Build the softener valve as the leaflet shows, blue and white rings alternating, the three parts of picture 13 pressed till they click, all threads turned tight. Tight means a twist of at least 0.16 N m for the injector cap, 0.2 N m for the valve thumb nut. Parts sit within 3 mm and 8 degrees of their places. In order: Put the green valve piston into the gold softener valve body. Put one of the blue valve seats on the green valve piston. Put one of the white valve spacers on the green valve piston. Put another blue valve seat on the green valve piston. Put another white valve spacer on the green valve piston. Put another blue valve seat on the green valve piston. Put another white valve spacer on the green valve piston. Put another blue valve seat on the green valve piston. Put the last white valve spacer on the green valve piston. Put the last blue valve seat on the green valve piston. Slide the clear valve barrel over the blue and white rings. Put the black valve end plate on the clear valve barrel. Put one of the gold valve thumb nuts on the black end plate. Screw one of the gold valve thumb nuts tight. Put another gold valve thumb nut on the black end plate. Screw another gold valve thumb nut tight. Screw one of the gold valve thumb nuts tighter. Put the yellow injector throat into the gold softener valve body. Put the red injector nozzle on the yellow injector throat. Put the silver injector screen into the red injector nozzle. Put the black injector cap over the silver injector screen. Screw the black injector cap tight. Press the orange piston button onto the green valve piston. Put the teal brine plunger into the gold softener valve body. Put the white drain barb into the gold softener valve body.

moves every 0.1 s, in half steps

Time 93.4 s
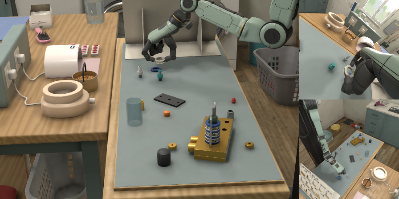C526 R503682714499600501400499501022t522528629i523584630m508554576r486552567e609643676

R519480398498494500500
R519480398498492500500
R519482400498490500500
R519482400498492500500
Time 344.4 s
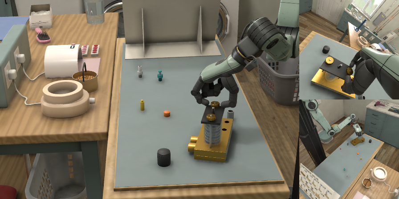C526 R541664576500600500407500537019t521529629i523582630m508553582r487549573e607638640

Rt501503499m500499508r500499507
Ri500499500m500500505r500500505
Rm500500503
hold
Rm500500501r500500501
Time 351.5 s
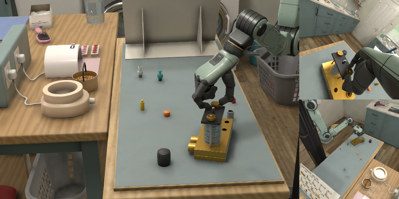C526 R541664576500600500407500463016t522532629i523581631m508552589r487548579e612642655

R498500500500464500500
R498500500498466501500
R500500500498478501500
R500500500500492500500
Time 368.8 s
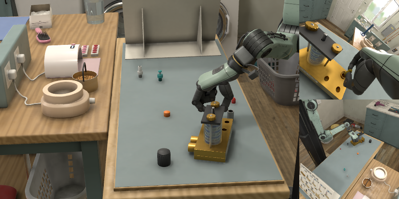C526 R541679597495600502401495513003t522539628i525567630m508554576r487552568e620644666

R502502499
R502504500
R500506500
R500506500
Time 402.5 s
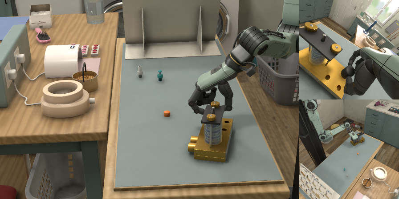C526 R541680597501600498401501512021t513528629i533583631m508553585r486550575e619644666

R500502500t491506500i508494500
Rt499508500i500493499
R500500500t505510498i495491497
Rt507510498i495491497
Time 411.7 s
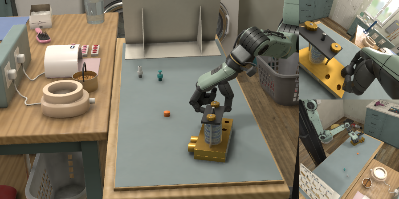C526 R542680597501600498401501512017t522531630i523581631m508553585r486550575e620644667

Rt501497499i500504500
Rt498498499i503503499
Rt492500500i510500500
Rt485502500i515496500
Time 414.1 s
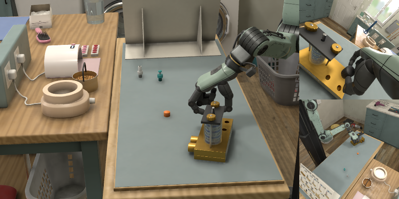C526 R541680596501600498401501512022t518528629i528584631m508553585r486550575e619644666

Rt487506500i510493500
R500502500t496507499i503493499
Rt503509499i497492498
R500500500t507510498i495491497
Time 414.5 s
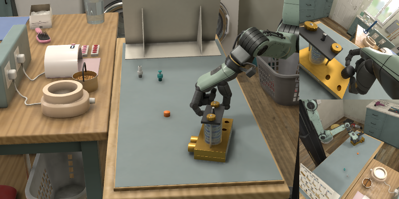C526 R541680597501600498401501512009t505535629i539575630m508553585r486550575e619644666

Rt507507499
Rt507506499i495494498
Rt508505498i494495497
Rt510504498i493495497
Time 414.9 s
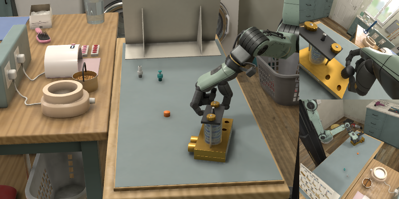C526 R541680597501600498401501512010t507535630i537575631m508553585r486550575e620644666

Rt511504497i493495496
Rt512504497i492494496
Rt511504496i492493496
Rt510505496i493492496
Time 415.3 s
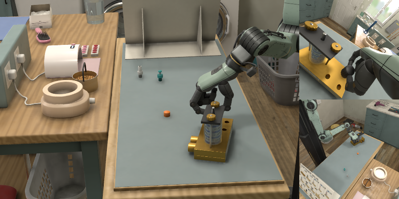C526 R542680597501600498401501512014t515534630i530580631m508553585r486550575e620644667

Rt509506496
Rt504498499i498500500
Rt502497499i499503500
Rt501496499i500504500
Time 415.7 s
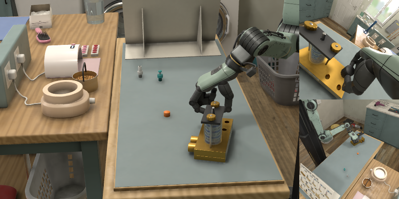C526 R542680597501600498401501512019t522529630i523582631m508553585r486550575e620644667

Rt497498499i504502499
Rt490500500i511499500
Rt484503500i515496500
Rt485505500i513494500
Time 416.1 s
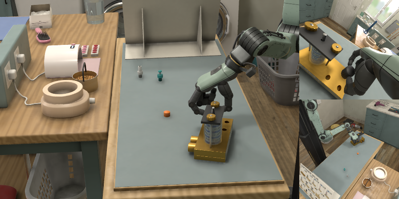C526 R541680596501600498401501512020t512528630i534582631m508553585r486550575e619644666

Rt492506499i506494499
Rt500509499i499492499
Rt506510499i495490498
Rt508508499i495492498
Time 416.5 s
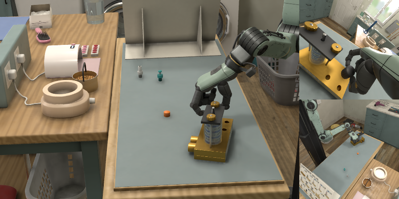C526 R541680597501600498401501512008t505536629i539574630m508553585r486550575e619644666

Rt507506499
Rt508505498i495494497
Rt509505498i494495497
Rt510504497i492495496
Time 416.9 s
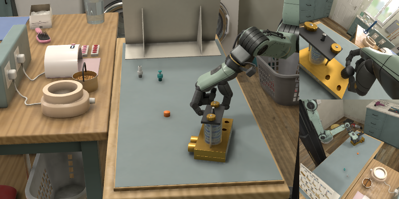C526 R541680597501600498401501512009t508536630i538575631m508553585r486550575e620644666

Rt511504497i492495496
Rt511504497i492494496
Rt511505496i493492496
Ri494491496
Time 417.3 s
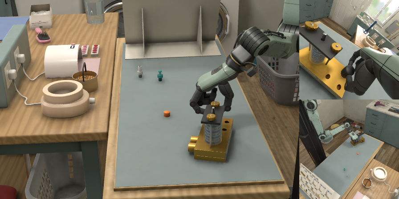C526 R542680597501600498401501512015t518533630i527581631m508553585r486550575e620644667

Rt504497499i496499499
Rt502497499i498502500
Rt501496499i500504500
Rt499498499i502503500
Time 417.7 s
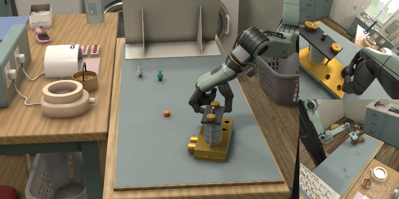C526 R541680597501600498401501512020t522528630i523583631m508553585r486550575e620644666

Rt492500500i508501500
Rt486502500i514497500
Rt484505500i515494500
Rt489506500i509493500
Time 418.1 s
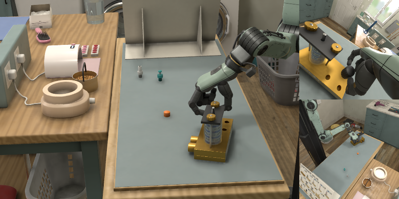C526 R541680597501600498401501512018t508530629i537581631m508553585r486550575e619644666

Rt498507500i502493499
Rt504509499i496491498
Rt507510498i495491497
Rt507507498i495493497
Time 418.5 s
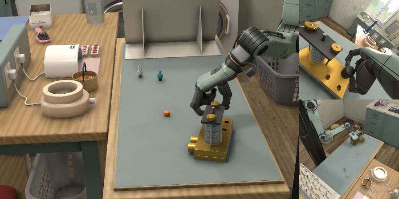C526 R541680597501600498401501513008t506536630i539574631m508553585r486550575e619644666

Rt508506498i495494497
Rt509505498i494495497
Rt510505498i493495497
Rt511504497i492495496
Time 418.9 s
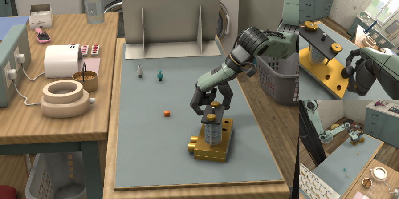C526 R542680597501600498401501512011t509535630i536577631m508553585r486550575e620644666

Rt512504496i492494496
Rt511505496i492493496
Rt510505496i494492496
Rt508506496i496491497
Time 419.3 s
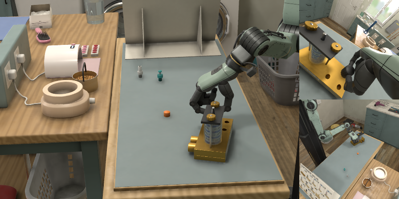C526 R542680597501600498401501512016t519532630i525581631m508553585r486550575e620644667

Rt503498499i498500500
Rt502496499i500503500
R499500498t500497499i501504500
Rt496498499i506502499
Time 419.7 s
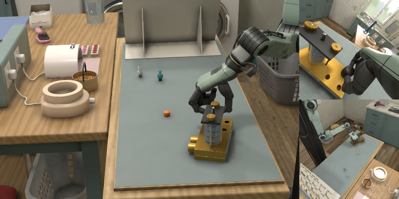C526 R541680597501600498401501512021t522528630i523583631m508553585r486550575e620644667

Rt488501500i511499500
Rt484504500i515495500
Rt486505500i512494500
Rt494506499i505493499
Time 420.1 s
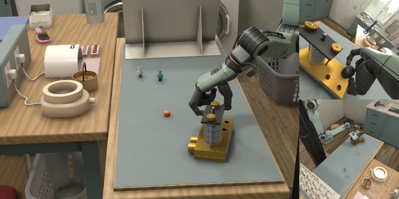C526 R541680597501600498401501512016t506531629i539580631m508553585r486550575e620644666

Rt502509499i498492498
Rt506510499i494490498
Rt507507499
Rt507505499i495494498
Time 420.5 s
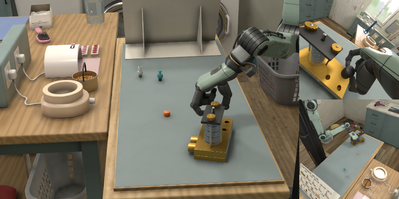C526 R541680597501600498401501512008t506537630i539574631m508553585r486550575e620644666

R500502500t508505498i494494497
Rt509505498i494495497
Rt510504497i493495496
Rt511504497i492495496
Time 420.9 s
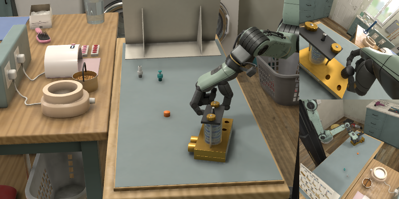C526 R542680597501600498401501512012t511535630i535578631m508553585r486550575e620644666

Rt511504496i492493496
Rt510505496i493492496
Rt508506496i495491496
Rt504497499i497499499
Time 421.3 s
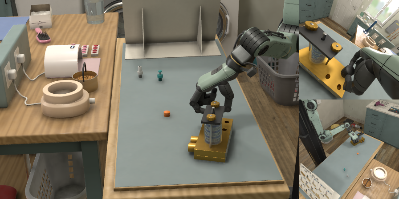C526 R542680597501600498401501512016t521532630i524581631m508553585r486550575e620644667

Rt502497499i499502500
Rt501496499i500504500
Rt497498499i503503500
Rt490500500i509500500
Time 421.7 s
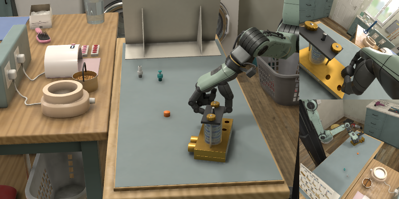C526 R541680596501600498401501512022t522527629i524584631m508553585r486550575e620644666

Rt485503500i515496500
Rt484505500i514494500
Rt491506500i508494500
Rt499508500i500493499
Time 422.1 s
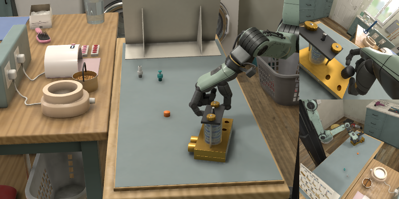C526 R541680597501600498401501512015t504532629i541578631m508553585r486550575e620644666

Rt505510499i495491498
Rt507509498i495491497
Rt508506499
Rt508505498i495494497
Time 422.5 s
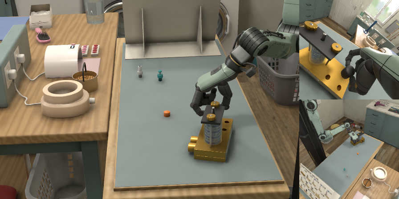C526 R541680597501600498401501513008t506536630i539574631m508553585r486550575e620644666

Rt509505498i493495497
Rt510505498i492495497
Rt511504497i492495496
Rt512504497i493494497
